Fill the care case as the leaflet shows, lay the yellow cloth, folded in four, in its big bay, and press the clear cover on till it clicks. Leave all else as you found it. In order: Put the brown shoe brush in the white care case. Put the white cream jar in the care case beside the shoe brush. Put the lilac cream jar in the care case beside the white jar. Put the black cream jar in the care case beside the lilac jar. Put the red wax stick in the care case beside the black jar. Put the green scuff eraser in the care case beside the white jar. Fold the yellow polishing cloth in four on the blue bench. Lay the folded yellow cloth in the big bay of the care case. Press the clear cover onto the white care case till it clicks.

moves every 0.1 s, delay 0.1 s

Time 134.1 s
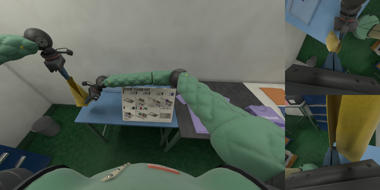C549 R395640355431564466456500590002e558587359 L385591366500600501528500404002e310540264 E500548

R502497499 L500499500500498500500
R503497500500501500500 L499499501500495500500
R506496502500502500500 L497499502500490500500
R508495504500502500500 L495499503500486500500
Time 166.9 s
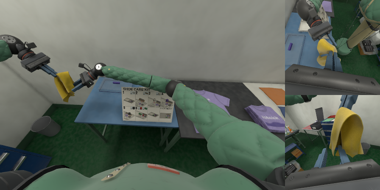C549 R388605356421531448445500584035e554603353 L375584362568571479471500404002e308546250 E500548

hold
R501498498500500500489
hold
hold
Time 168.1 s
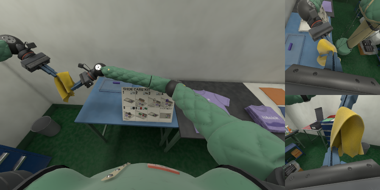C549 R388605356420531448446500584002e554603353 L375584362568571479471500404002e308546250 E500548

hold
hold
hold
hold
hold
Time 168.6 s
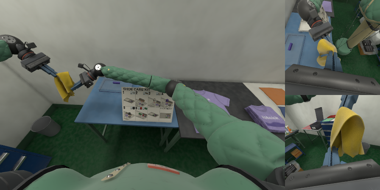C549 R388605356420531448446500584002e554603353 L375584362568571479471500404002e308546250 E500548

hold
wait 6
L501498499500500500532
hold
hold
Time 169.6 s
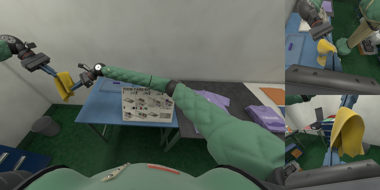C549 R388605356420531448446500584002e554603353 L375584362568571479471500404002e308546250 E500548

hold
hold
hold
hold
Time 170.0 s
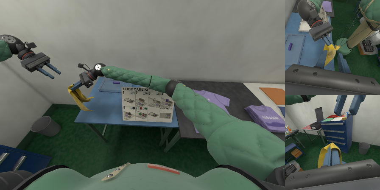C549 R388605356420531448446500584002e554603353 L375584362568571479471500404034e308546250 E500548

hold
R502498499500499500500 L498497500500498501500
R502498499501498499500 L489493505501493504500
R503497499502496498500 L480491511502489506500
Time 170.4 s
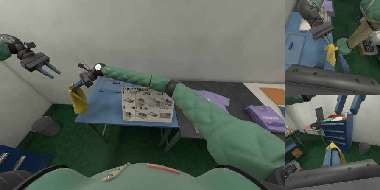C549 R388605356421531447445501583002e554603353 L374583363567572481474500404034e307546250 E500548

R504495498504493496500 L475493515502487507500
R506495499505491494500 L475498519501483510500
R507495500507488492500 L480506520500476517500
R509494500508485491500 L486513519498470523500e502496506
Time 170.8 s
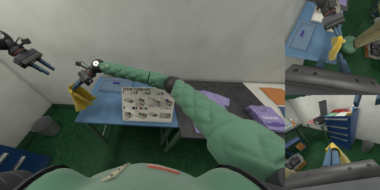C549 R390604356430540441436500577002e551597356 L363582371559581498497499400034e307546247 E500548

R510492498510483491500 L491516517496468525500e503494513
R511491499512482491500 L493517514494468525500e504493523
R511492499513481490500 L495518512491469524500e506491533
R511491500515479490500 L496518511487468523500
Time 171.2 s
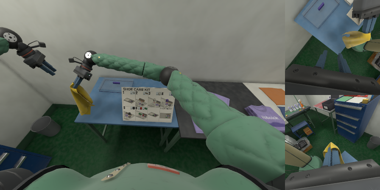C549 R394601357453558434418499558002e543583359 L358590378524597510544499410034e308544250 E500548

R511491499517478492500 L497518509484468521500
R512491499518477493500 L499518507482468519500
R513491499518477494500 L502517505481468517500
R513490499519477496500 L505517503479469514500
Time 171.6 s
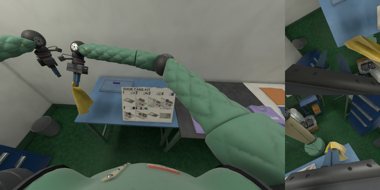C549 R398598357482578440404499527002e533565360 L357599383494599489581499441034e312539267 E500548

R513490499519477498500 L508516502477469511500e524493559
R512491499519478499500 L512516502478469508500e525498556
R512491499519478500500 L518521503479468505500e525506552
R511491498517479502500 L522524502479467501500e523512544
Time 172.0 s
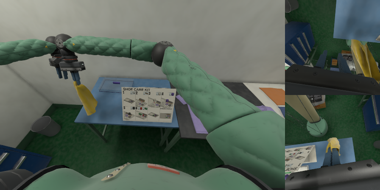C549 R403595356502593462400499493002e529550360 L360608384494588453599500486034e320537289 E500548

R510491498516481503500 L527524502479466498500e522517540
R510492499514482504500 L529523502481467497500e519519533
R509493499512484504500 L526518501485472496500
R508493499511486504500 L520512500489479495500
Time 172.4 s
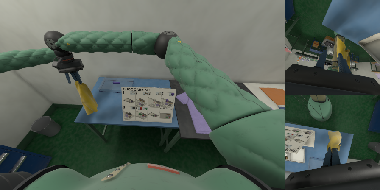C549 R407592356505599485406499465002e531540360 L371619385524570433594500535034e327542302 E500548

R507494498509489504500 L510504499495490497500
R506495498506491504500 L503499499
R505496498504494503500 L502498499500500500500
R503497499503496502500
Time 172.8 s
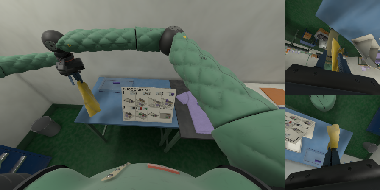C549 R410591357500600498413500450002e536536361 L375621386536564433588500547034e328546304 E500548

hold
hold
hold
hold
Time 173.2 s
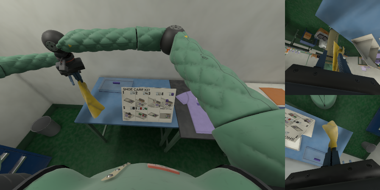C549 R410591357499600500414500448002e537535361 L375621386536564432588500547034e328546304 E500548

hold
hold
L501497498
L501497498
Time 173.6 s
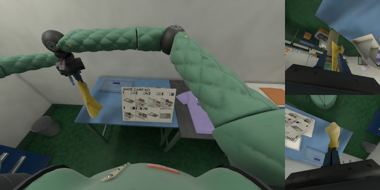C549 R410591356499600500414500448002e537535361 L375621386536564432588500547034e328546304 E500548

R501499499
hold
hold
hold
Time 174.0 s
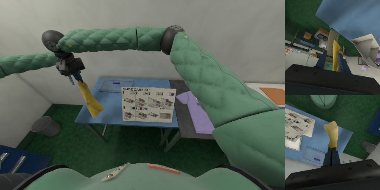C549 R410591357499600500414500448002e537535361 L375621386536564432588500547034e328546304 E500548

hold
hold
hold
hold
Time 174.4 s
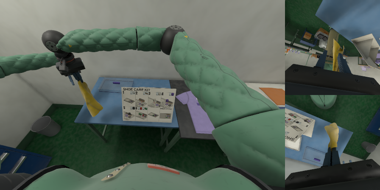C549 R410591357499600500414499448002e537535361 L375621386536564432588500547034e328546304 E500548

hold
hold
hold
hold
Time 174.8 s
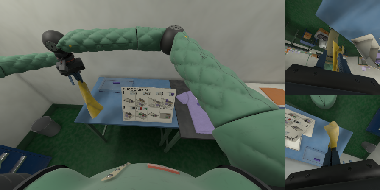C549 R410591357499600500414500448002e537535361 L375621386536564432588500547034e328546304 E500548

hold
hold
hold
hold
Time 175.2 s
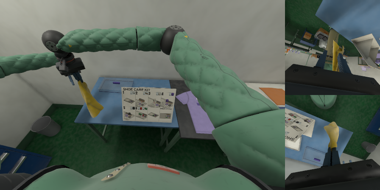C549 R410591357499600500414500448002e537535361 L375621386536564432588500547034e328546304 E500548

hold
hold
hold
hold
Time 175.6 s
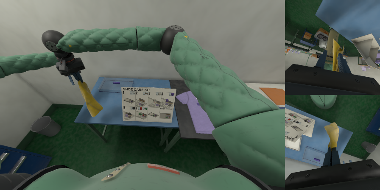C549 R410591357499600500414500448002e537535361 L375621386536564432588500547034e328546304 E500548

hold
hold
hold
hold
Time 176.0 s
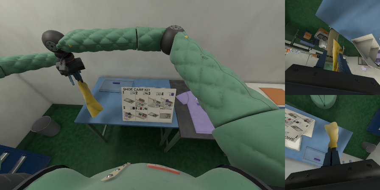C549 R410591357499600500414500448002e537535361 L375621386536564432588500547034e328546304 E500548

hold
hold
hold
hold
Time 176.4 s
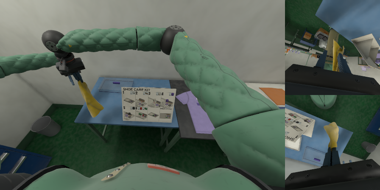C549 R410591357499600500414500448002e537535361 L375621386536564432588500547034e328546304 E500548

hold
hold
hold
hold
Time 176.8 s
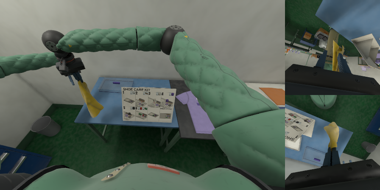C549 R410591357499600500414500448002e537535361 L375621386536564432588500547034e328546304 E500548

hold
hold
hold
hold
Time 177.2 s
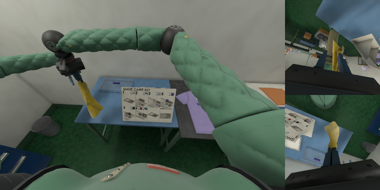C549 R410591357499600500414500448002e537535361 L375621386536564432588500547034e328546304 E500548

hold
hold
hold
hold
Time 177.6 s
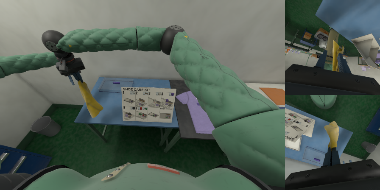C549 R410591357499600500414500448002e537535361 L375621386536564432588500547034e328546304 E500548

hold
hold
hold
hold
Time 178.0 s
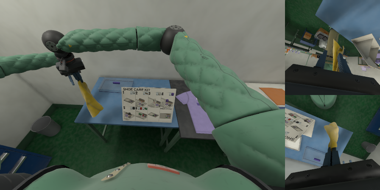C549 R410591357499600500414500448002e537535361 L375621386536564432588500547034e328546304 E500548

hold
hold
hold
L501498498500499500503
L503499495500497500500
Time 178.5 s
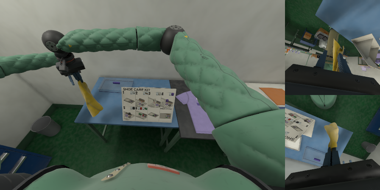C549 R410591357499600500414500448002e537535361 L375621386536564432588500547034e328546304 E500548

L504499492499493499507
L506500487497488498500
L507501483496484498507
L508502480497482497500
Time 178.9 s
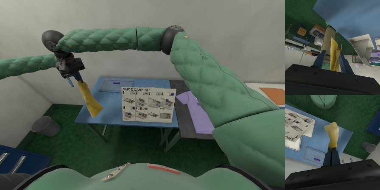C549 R410591356499600500414499448002e537535361 L376622381546561436581500559050e325547299 E500548

L509502480497480496507
L508501481497480496500
L507500483497482496500
L506500487498486497500
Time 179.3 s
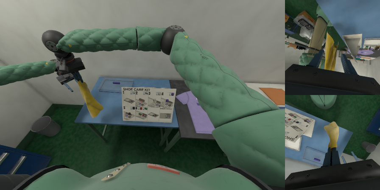C549 R410591357499600500414500448002e537535362 L380623374566556449561500579058e318549285 E500548

L505500492498491498500
L503499496499495499500
L502499498500498500503
hold
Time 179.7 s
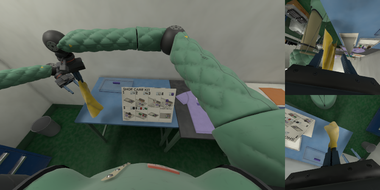C549 R410591357499600500414499448002e537536362 L381624371573553457551500586058e315550278 E500548

hold
hold
hold
hold
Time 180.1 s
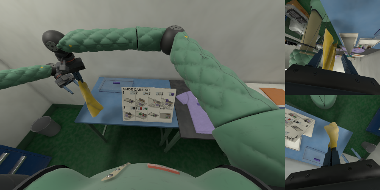C549 R410591357499600500414500448002e537535362 L381624371573553457551500586061e315550277 E500548

hold
L501499499
hold
hold
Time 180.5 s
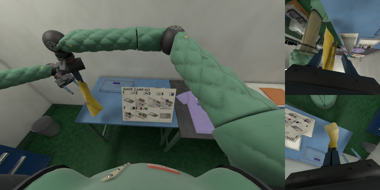C549 R410591357499600500414499448002e537535362 L381624371573553457551500586061e315550278 E500548

L501498499
hold
hold
hold
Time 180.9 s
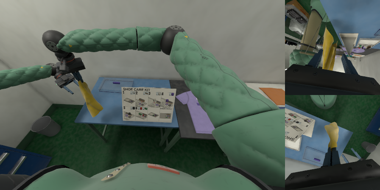C549 R410591357499600500414500448002e537535362 L381624371573553457551500586061e315550278 E500548

hold
hold
hold
hold
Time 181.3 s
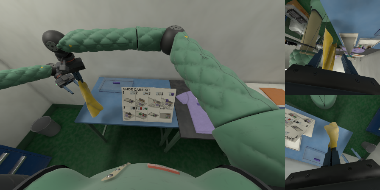C549 R410591357499600500414500448002e537535362 L381624371573553457551500586061e315550278 E500548

hold
hold
hold
hold
hold
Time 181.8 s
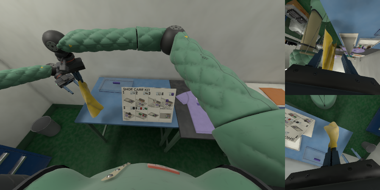C549 R410591357499600500414500448002e537535362 L381624371573553457551500586061e315550278 E500548

hold
hold
L510500494499493497490
L520502488498485494478
L524504485497482493500
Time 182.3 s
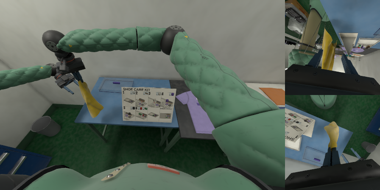C549 R410591357499600500414499448002e537535362 L382624370575552459547500588061e314551276 E500548

L526504485497480493473
L526504486498480492500
L525504488499481493500
L522505492499488495500
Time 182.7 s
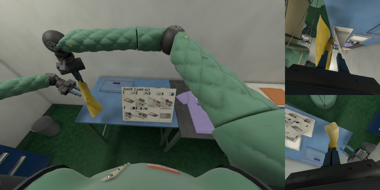C549 R410591357499600500414500448002e537536362 L393627365589542481521500598028e311553263 E500548

L520505494500495498500e501501506
L518505497
L517504497500499500500
L515504497
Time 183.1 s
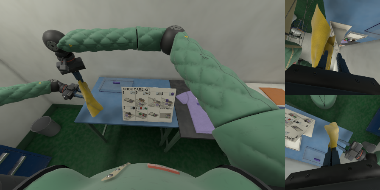C549 R410590357499600500414499448002e537535362 L401629363592538491510500599028e310553261 E500548

L513503497
L508501497
hold
hold
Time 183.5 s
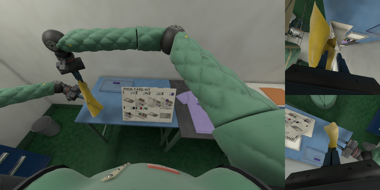C549 R410590357499600500414500448002e537535362 L406631362592538491510500600028e310554262 E500548

hold
hold
hold
hold
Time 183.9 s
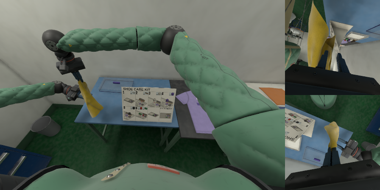C549 R410590357499600500414500448002e537535362 L406631362592538491510500600028e310554262 E500548

hold
hold
hold
hold
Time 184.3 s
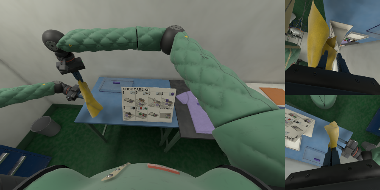C549 R410590357499600500414499448002e537535362 L406631362592538491510500600028e310554262 E500548

hold
hold
hold
hold
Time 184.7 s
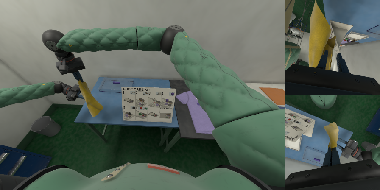C549 R410590357499600500414500448002e537535362 L406631362592538491510500600028e310554262 E500548

hold
hold
hold
hold
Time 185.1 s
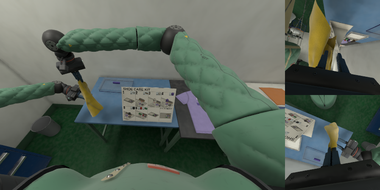C549 R410590357499600500414500448002e537535362 L406631362592538491510500600028e310554262 E500548

hold
hold
hold
hold
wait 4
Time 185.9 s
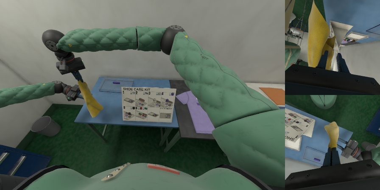C549 R410590357499600500414500448002e537535362 L406631362592538491510500600028e310554262 E500548

hold
hold
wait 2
L501498499500500500472
hold
